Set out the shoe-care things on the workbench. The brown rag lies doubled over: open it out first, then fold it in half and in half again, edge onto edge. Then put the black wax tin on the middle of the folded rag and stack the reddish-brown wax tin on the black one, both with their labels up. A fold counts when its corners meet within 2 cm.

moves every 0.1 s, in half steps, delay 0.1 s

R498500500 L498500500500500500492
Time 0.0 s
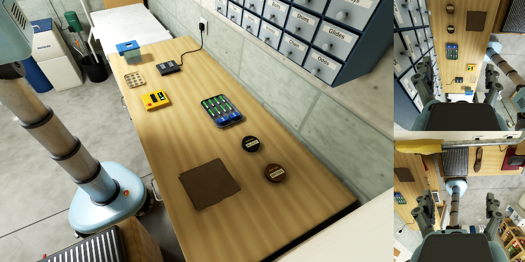C550 R378517243500600500410499457104e330485302 L530518367500600500410500457104e461472405

L484520504500492500500
L463552508500478500484
L445576510500468500500
L439582510500466500492
R500498502 L438582506500468500500
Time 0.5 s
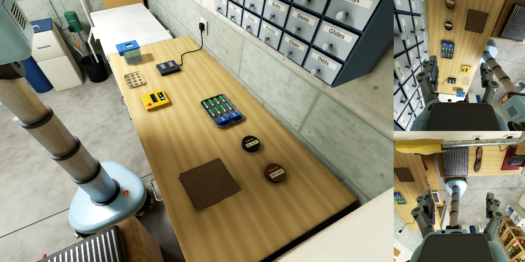C550 R378517243500600500410499457104e330485302 L520532368501600501420501440082e461472422

L440582504500468500489
L440582504500466502500
L440582506500466502489
L439582508500466502500
L439582510500468500500
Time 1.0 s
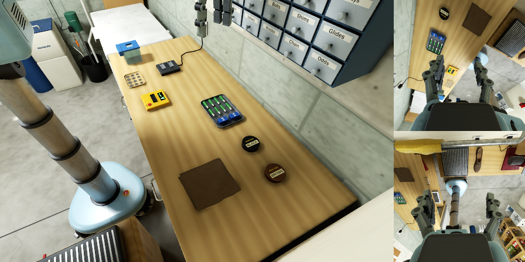C550 R378517243500600500410499457104e331486301 L504554369500600501441501419063e466488439

L454562505498476500500
hold
L496504500500496502500
L498498502
hold
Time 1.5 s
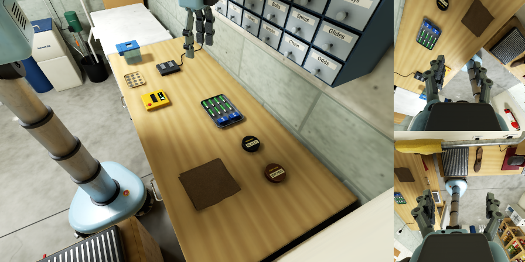C550 R378517242500600500410499457104e331486301 L499562370500600500451500413063e468501444

hold
L502500502
L508502499498500498500
L518506498496498496500
L530514499491494495500
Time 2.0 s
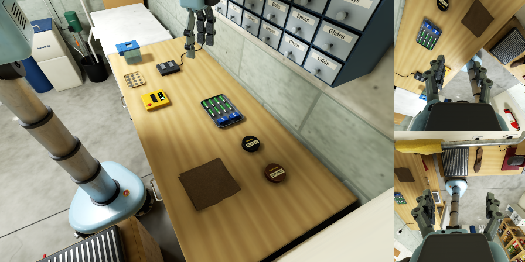C550 R378517243500600500410499457104e331486301 L500562370501600498451499413063e469503444

L542522500489492495500
L552532497487490493500
L558540494487488491500e504574498
Re498490504 L559550492485486491500e503596492
L559562488485484493500
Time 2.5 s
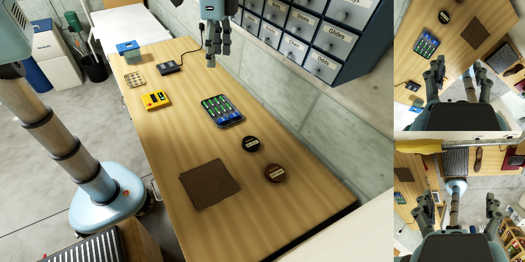C550 R378517243500600499410499457104e331485301 L514572369507599488460491409063e470522444

L556576482487482495500
L548588475489482495500
L534598462492482497500
L520604456496480500500
L505608449500474504500
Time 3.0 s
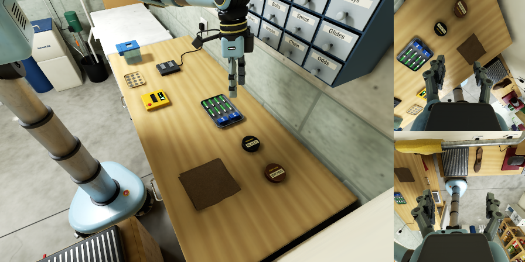C550 R378517243500600499410499457104e331486301 L525595361511597480475484405063e467551431

L490610447505468508500
L476610442507466509500
L461602438509466511500
L449590437511470511500
L443576436513476509500
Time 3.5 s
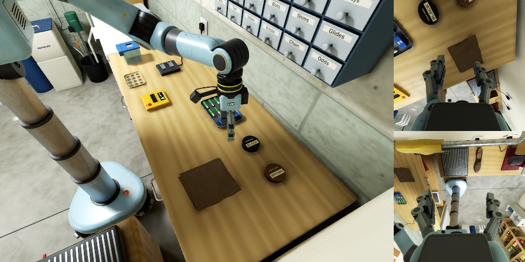C550 R378517242499600499410499457104e331486301 L518623346505599490504489401063e458570407

L441562440513482507500
L446546447511486507500
L453534459509490505500
R498498502 L465522469506494503500
L478510482504498502500
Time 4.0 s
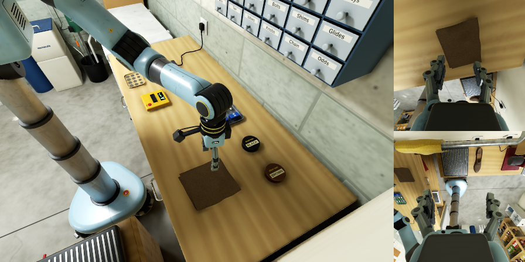C550 R378517242499600500410499457104e331486301 L506635333500600499516499401063e450575390

L491502493
hold
hold
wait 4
L498498502
hold
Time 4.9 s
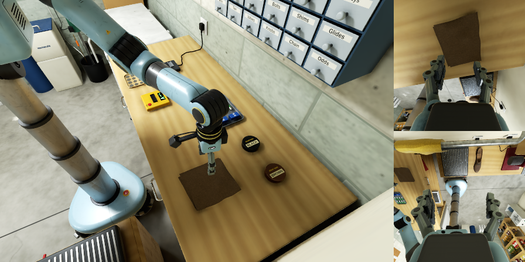C550 R378517242500600500410499457104e331486301 L504635332500600500516500401063e449575389

hold
hold
R500502502 L500502500
R500514502e498506504 L500514500e500516500
R498532502e498528502 L500532500e500534500
R498548500e496534504 L498548502e500548500
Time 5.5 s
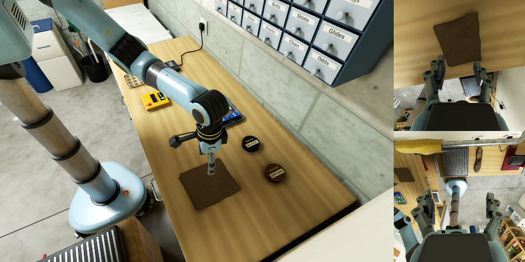C550 R378520243500600499410499457104e330488302 L504637332500600500516500401063e449578389

R500554500e497524508 L500554500e498546498
R498550502e499530506 L500550500e498544498
R498546502e500542502 L498546502e500546500
R498540502e500544500 L498540502e500546502
R498530500e502552496 L500530500e502544504
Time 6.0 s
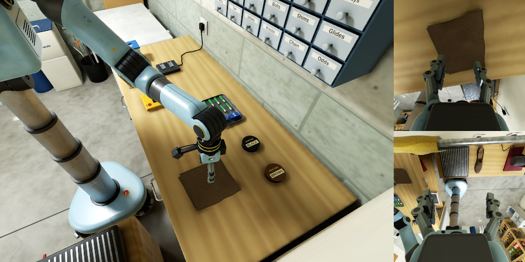C550 R378533243499600500410499457104e330497303 L504651333500600500516500401063e449590389

R498514500e502534496 L500514500e502526502
hold
hold
hold
hold
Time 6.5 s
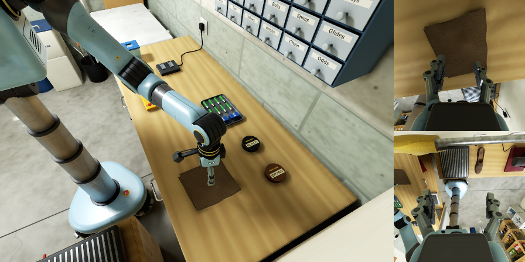C550 R378536243500600499410499457104e330502302 L504654333500600500516500401063e449594389

L502524498
R500500502 L502546496
L502556496500498500500
L502550496
L502538498
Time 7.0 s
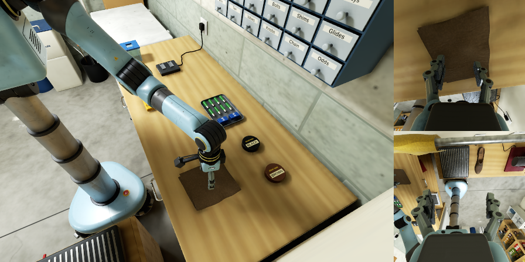C550 R378536243499600499410499457104e330502302 L505663332499600500517500401063e448592385

L502526500
L500520500
L498516500
L498508500
L498508500
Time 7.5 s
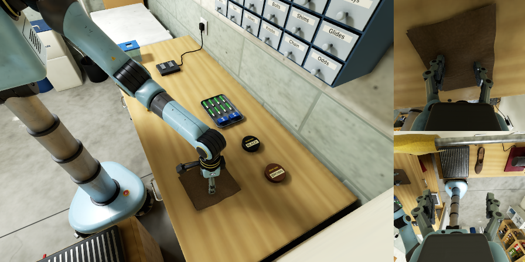C550 R378536243500600499410499457104e330502302 L505669332500600500517500401063e448591382

hold
hold
L496506498500516500500
L492504497500532500500
L490504497498538500500
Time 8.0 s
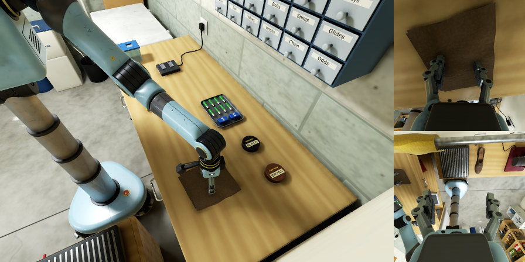C550 R378536243500600499410499457104e330502302 L505669331500600500510500400063e447592382

L488504497498540500500
L488504497500540500500
L490504497500540500500
L490504497500538500500
L490504497500538500500
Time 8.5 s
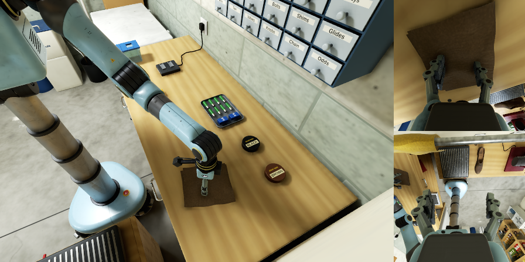C550 R378536243500600500410499457104e330502302 L502669330500600500475500403063e446594383

L490504497500540500500
L490504497500540500500
L488504497500540502500
L488504497500540502500
L488504497500540500500
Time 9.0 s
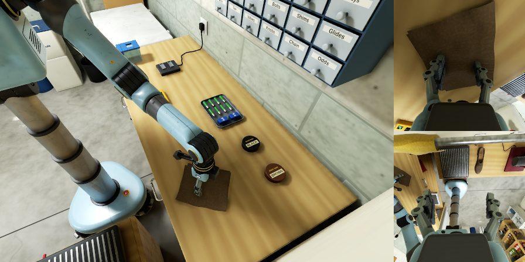C550 R378536243500600500410499457104e330502302 L500668329500600500443500418063e445595383

L488504497500540500500
L488504497500540502500
L488504497500540502500
L488504497500540500500
L488504497500538500500
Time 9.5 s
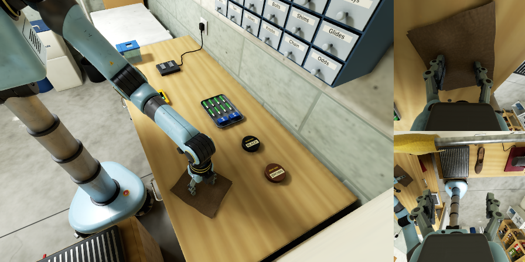C550 R378536243500600500410499457104e330502302 L498669328501600500418501443063e443597384

L488504497500538502500
L488504497500540502500
L488504497500540500500
L490502497500538500494
L494490499500524502500
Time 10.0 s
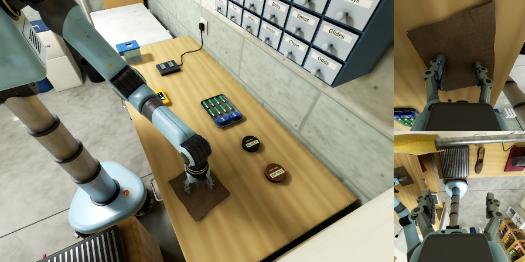C550 R378536243500600500410499457104e330502302 L495668327501600500403501474063e442598384

L502476504500506502500
L521470512500488500500
L540472522500476500500
L559476530500468500500
L564482532500464500500
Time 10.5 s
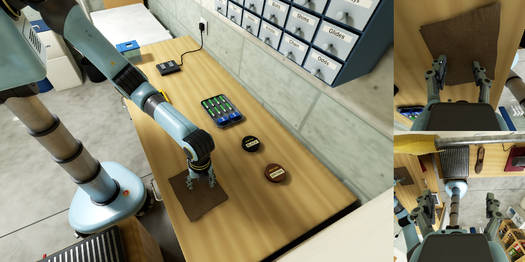C550 R378536243500600500410499457104e330502302 L501663329500600500405500470057e447594386

L542488520498476500500
hold
hold
hold
hold
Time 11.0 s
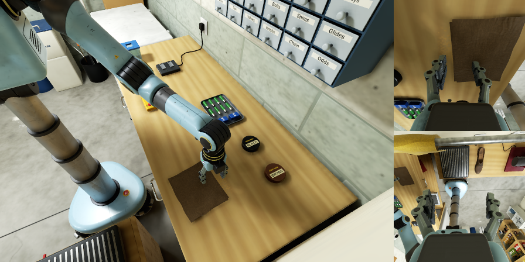C550 R378536243500600500410499457104e330502302 L508661333500600499410500457057e450591386

hold
hold
L500500500
hold
L500500500
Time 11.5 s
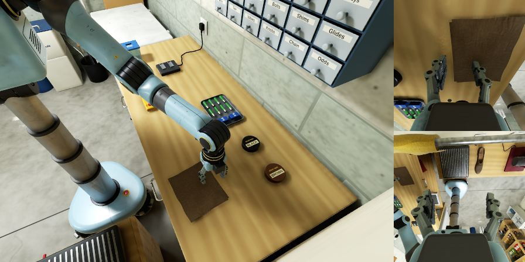C550 R378536243499600500410499457104e330502302 L508661333500600500410500457057e450591385

hold
hold
L496514500500494500495
L494530501500490500500
L496532500
L500522500502498498500
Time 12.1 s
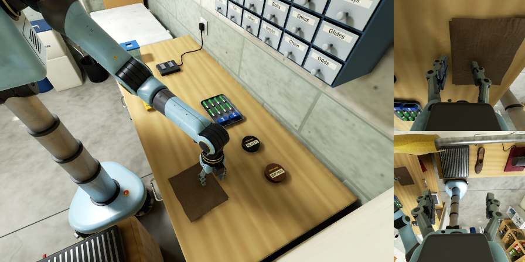C550 R378536243500600499410499457104e330502302 L507666333500600500412500453052e449591384

L500516500
L498516502
hold
hold
hold
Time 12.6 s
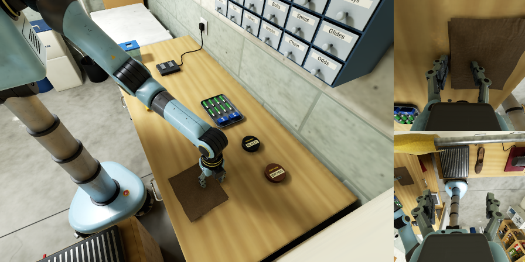C550 R378536243500600499410499457104e330502302 L507669333501600500412501453052e449590382

L496504498500500500490
L491502495500500498479
L489502493
L487504495502500500490
L487504495502500500490
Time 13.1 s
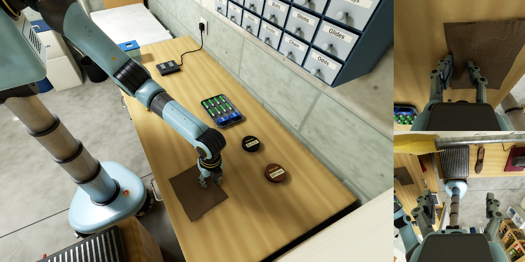C550 R378536243500600500410499457104e330502302 L505668331501600500412501453029e448592383

L487504495502500500490
L487504495500500500490
L488502497500500500491
L488502497500500500493
L490502497500500500495
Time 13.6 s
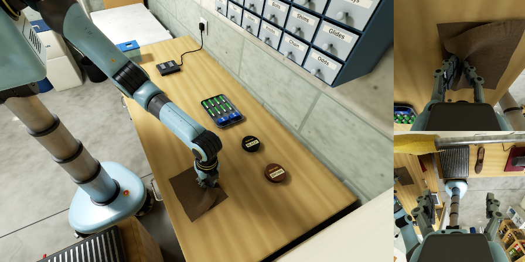C550 R378536243500600500410499457104e330502302 L503668330501600500412501453006e446594383

L492502497
L494498499
L492484499
L492468497
L487458495
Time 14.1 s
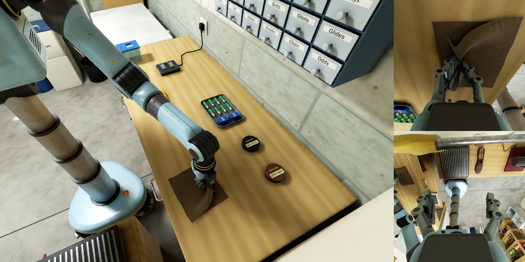C550 R378536243499600500410499457104e330502302 L501665329501600500412501453004e445595385

L485456493
L489472495
L496490498
hold
hold
hold
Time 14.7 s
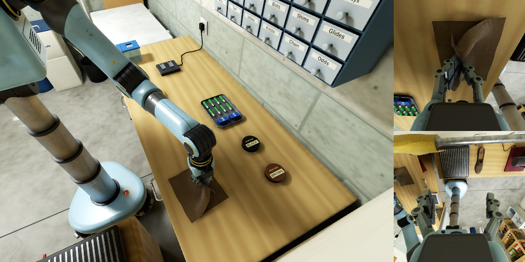C550 R378536243500600500410499457104e330502302 L499659328501600500412501453004e445596386

hold
hold
L483474492504498496500
L466450481505496491500
L453440475507496487500
L449446471507498487500
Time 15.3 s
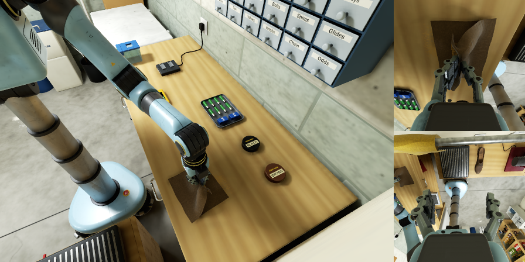C550 R378536243499600500410499457104e330502302 L493651325506600503413507451004e442599386

L445456470509498487500
L442468468509498485500
L438480466510500485500
L436490466510500485500
L436500464509500485500
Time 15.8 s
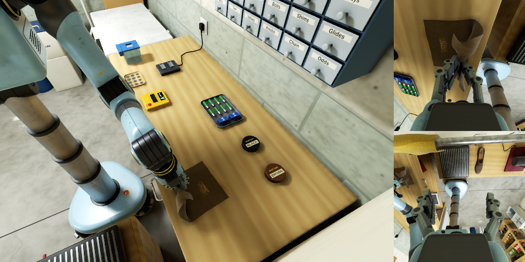C550 R378536243499600500410499457104e330502302 L478644316520597511415522452004e428604377

L436514464509500487500
L440528466507500487500
L445536470507500487500
L449546473505500489500
L453552475505500491500
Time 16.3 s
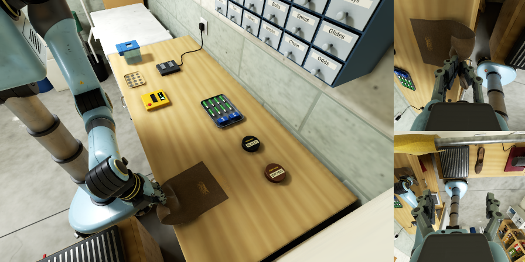C550 R378536243499600499410499457104e330502302 L463652307530594517419535453004e412606369

L462560480505500491500
L470562483503500492500
L479564488503500494500
L485562491502500496500
L496560498
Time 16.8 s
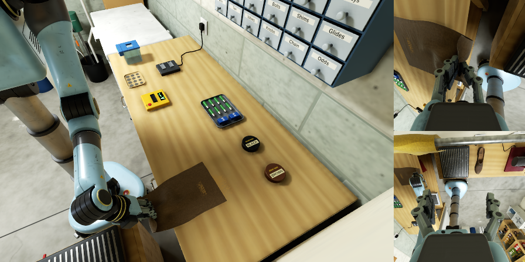C550 R378536243500600499410499457104e330502302 L456668303536591521421542455004e406605364

L500552502500500498500
L502530504
L500510502
hold
hold
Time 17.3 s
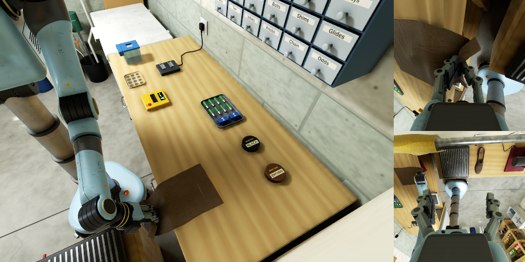C550 R378536243500600500410499457104e330502302 L456676303537590521422543455004e406603362

hold
hold
L509512505
L513524507500500500517
L504524504
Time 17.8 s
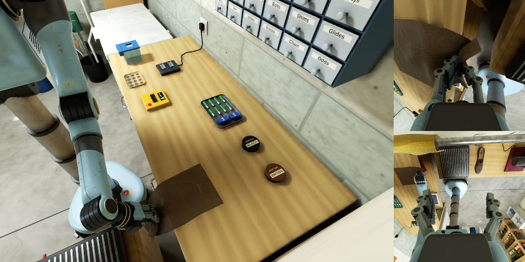C550 R378536243500600500410499457104e330502302 L457679304537590521422543455005e408603362

L489516493498502500540
L470506483498502500535
L457494476500500500531
L457472476498500504500
L466452481495500509512
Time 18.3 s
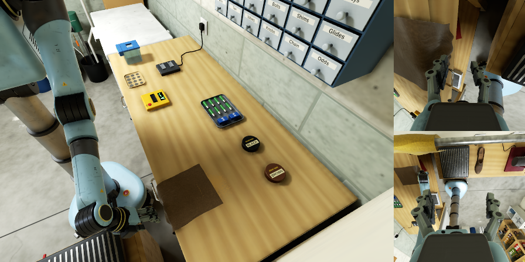C550 R378536242500600500410499457104e330502302 L450678300536591520421541455054e404601359

L481434492491500513500
L492424499490500517508
L515428512488500521500
L539442526488502523500
L567468541490504523500
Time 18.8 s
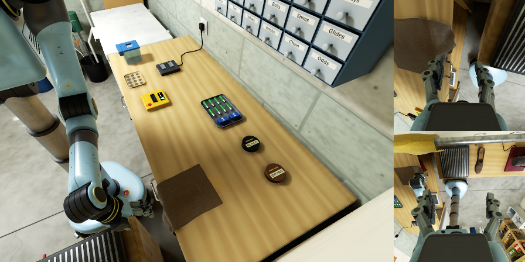C550 R378536243500600500410499457104e330502302 L451661301521597511415524452068e407607367

L584490552490504521503
L590502557492504519500
L590502557492504519500
L582506550492504517500
L567510543491502513500
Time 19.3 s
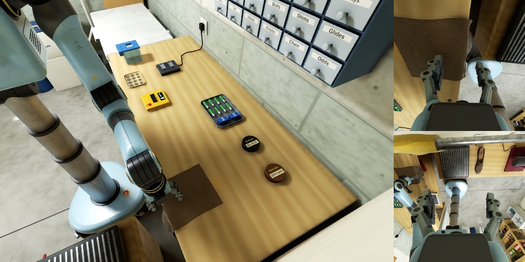C550 R378536243500600500410499457104e330502302 L473661314504600503411505454071e429605380

L543520528495502507500
L522530514498502504500
L506536503
L504534504
L524522514
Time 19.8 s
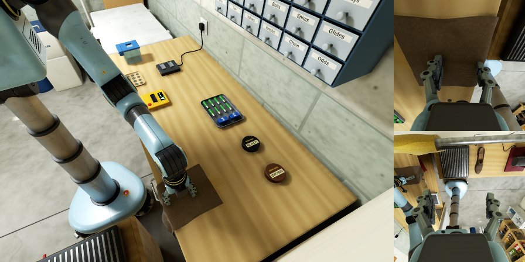C550 R378536242500600500410499457104e330502302 L480669318499600500411500455071e434603382

L547508525
L562508534
L564508534
R502500500 L562508534
L562508536
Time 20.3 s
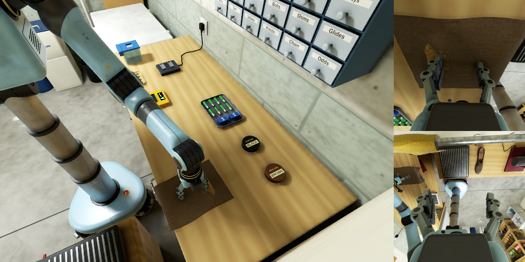C550 R378536243500600499410499457104e330502302 L493669325499600500410499455071e441598383

L562508536
L562508534
L562508536
L560504534500498498503
L537492522
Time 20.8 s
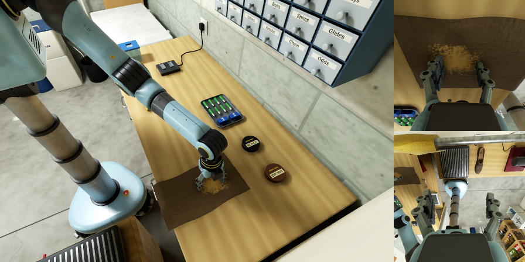C550 R378536242500600499410499457104e330501302 L509669333500600499411499455072e450587380

L511478509502500498504
L492462497
L481452490500500500504
L469446487
L464446486
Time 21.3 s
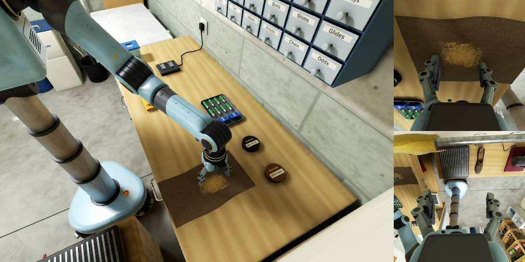C550 R378536243500600500410499457104e330501302 L507659332500600500411500455081e449592386

L475464491
hold
hold
hold
L495522490
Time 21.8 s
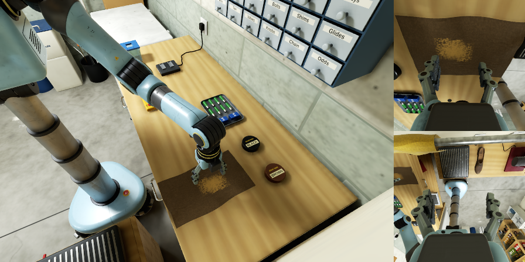C550 R378536242499600500410499457104e330501302 L504655331500600500411500455081e449593388

L488544483
L486552481
L491544487
L495534492
L498526498
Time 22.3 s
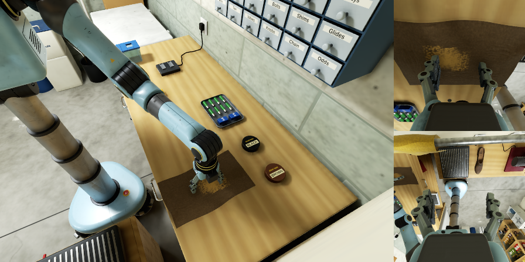C550 R378536242500600499410499457104e330501302 L502667327500600500411500455081e446592381

L500520500
L498518500500500498487
L498510502
L496506504500500500490
L499506506500500500490
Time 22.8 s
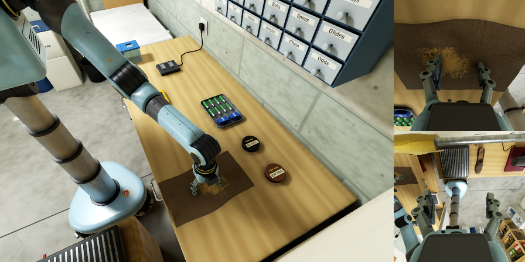C550 R377536243500600499410499457104e330501302 L502669327501600499411500455069e446592380

L499506506500500500490
L497506508500500502490
L497506508502500502490
L497506506502500500490
L497506506500498500490
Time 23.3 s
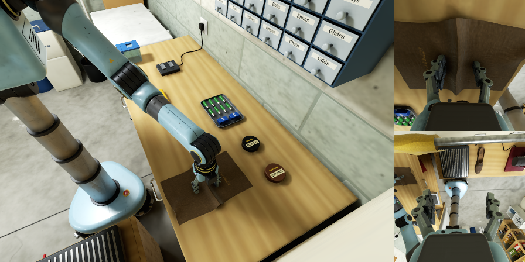C550 R378536242500600500410499457104e330501302 L502669328501600500411500455055e446593381

L495504509500498500490
L497502508500500500490
L498502502500500500490
L502500498500500502490
L502500498502500502490
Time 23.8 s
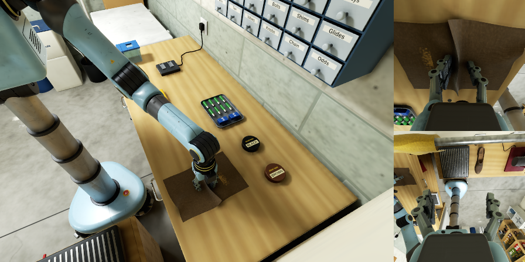C550 R378536243500600499410499457104e330501302 L501668329500600499411500454030e446594383

L500500500500500500490
L498500500500500500490
L498500502500500500490
L498500500500500500492
L500500500500500500490
